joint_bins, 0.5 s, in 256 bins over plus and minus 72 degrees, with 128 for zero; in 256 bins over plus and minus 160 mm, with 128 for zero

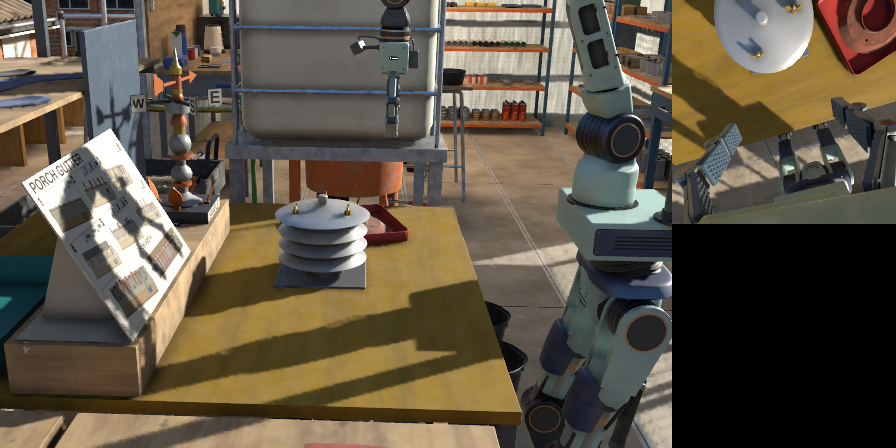R joints -20 14 -25 91 6 76 -3, 493 -9 1220, 0 0 -100, -6 -100 0, 120. Torso joints 438. Base. Camera 556 1664 1548, 3 -95 -31, -100 -4 1

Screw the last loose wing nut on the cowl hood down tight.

done
